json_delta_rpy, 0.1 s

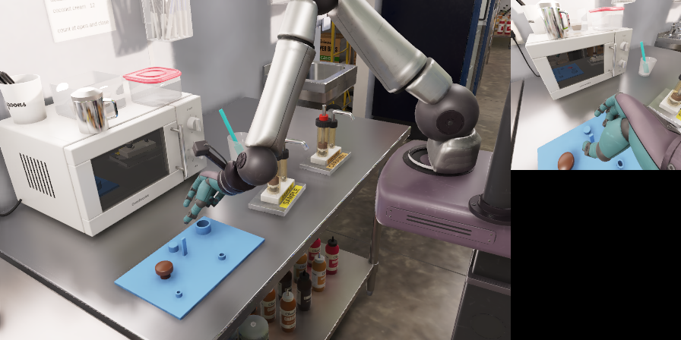R 529 259 142, 49 40 -77, 63 -78 0, 34, tips 15 13 124, 15 80 126, 6 44 74, -10 40 66, -21 39 60. Base. Camera -24 889 660, 45 -76 -46, -87 -50 -3

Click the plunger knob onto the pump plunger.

{"arm": {"position": {"x": -0.2, "y": 14.6, "z": -12.4}, "rotation": {"roll": 0.0, "pitch": -0.1, "yaw": 1.4}}}
